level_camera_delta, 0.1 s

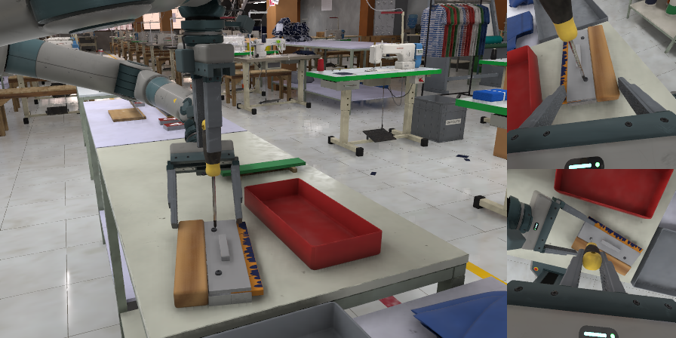R -81 195 747, 0 100 0, 49 0 -87, 31. L -96 353 779, 10 64 -76, -99 1 -13, 111. Base. Camera 389, -1 31 95, 100 2 0

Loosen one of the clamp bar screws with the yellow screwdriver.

R498498502500569499469 L500500500500500500496
